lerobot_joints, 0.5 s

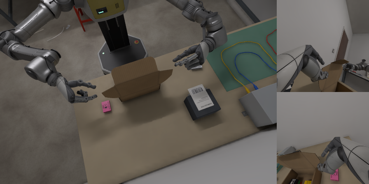R joints 63 73 -48 110 79 -35 87, 720 -196 174, 11 85 -52, 99 -13 0, 15, tips 15 29 134, 16 72 136, 7 47 80, -11 44 71. L joints 49 49 -11 86 124 -50 4, 729 189 198, -9 -95 -29, -80 24 -55, 15, tips 15 -29 134, 16 -73 136, 7 -47 80, -11 -43 71. Torso joints 536. Base. Camera 1023 -36 765, -36 4 -93, 32 94 -9
{"right_j1.pos": 63.4, "right_j2.pos": 73.3, "right_j3.pos": -48.3, "right_j4.pos": 110.4, "right_j5.pos": 78.8, "right_j6.pos": -35.2, "right_j7.pos": 86.5, "right_grip.pos": 14, "right_thumb_x.pos": 15.0, "right_thumb_y.pos": 28.9, "right_thumb_z.pos": 133.9, "right_index_x.pos": 16.2, "right_index_y.pos": 72.4, "right_index_z.pos": 135.7, "right_middle_x.pos": 7.0, "right_middle_y.pos": 47.1, "right_middle_z.pos": 80.1, "right_ring_x.pos": -11.0, "right_ring_y.pos": 43.6, "right_ring_z.pos": 71.1, "left_j1.pos": 49.4, "left_j2.pos": 49.0, "left_j3.pos": -10.9, "left_j4.pos": 86.2, "left_j5.pos": 123.8, "left_j6.pos": -49.6, "left_j7.pos": 4.1, "left_grip.pos": 15, "left_thumb_x.pos": 14.9, "left_thumb_y.pos": -28.7, "left_thumb_z.pos": 134.4, "left_index_x.pos": 16.4, "left_index_y.pos": -72.9, "left_index_z.pos": 135.7, "left_middle_x.pos": 6.6, "left_middle_y.pos": -47.1, "left_middle_z.pos": 80.1, "left_ring_x.pos": -10.6, "left_ring_y.pos": -43.4, "left_ring_z.pos": 71.4, "t1.pos": 536.4, "forward.pos": 0.0, "left.pos": 0.0, "turn_left.pos": 0.0}

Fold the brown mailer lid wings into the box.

{"right_j1.pos": 66.1, "right_j2.pos": 69.8, "right_j3.pos": -49.5, "right_j4.pos": 104.7, "right_j5.pos": 80.7, "right_j6.pos": -35.2, "right_j7.pos": 83.6, "right_grip.pos": 14, "right_thumb_x.pos": 14.6, "right_thumb_y.pos": 28.4, "right_thumb_z.pos": 133.9, "right_index_x.pos": 16.8, "right_index_y.pos": 72.1, "right_index_z.pos": 135.7, "right_middle_x.pos": 6.9, "right_middle_y.pos": 47.2, "right_middle_z.pos": 79.4, "right_ring_x.pos": -10.9, "right_ring_y.pos": 43.4, "right_ring_z.pos": 70.8, "left_j1.pos": 56.0, "left_j2.pos": 61.9, "left_j3.pos": -28.9, "left_j4.pos": 94.0, "left_j5.pos": 110.4, "left_j6.pos": -40.0, "left_j7.pos": 34.7, "left_grip.pos": 15, "left_thumb_x.pos": 14.9, "left_thumb_y.pos": -28.9, "left_thumb_z.pos": 134.3, "left_index_x.pos": 16.3, "left_index_y.pos": -72.5, "left_index_z.pos": 135.7, "left_middle_x.pos": 7.1, "left_middle_y.pos": -47.2, "left_middle_z.pos": 79.9, "left_ring_x.pos": -10.6, "left_ring_y.pos": -43.4, "left_ring_z.pos": 71.5, "t1.pos": 535.8, "forward.pos": 0.1, "left.pos": 0.1, "turn_left.pos": 0.0}
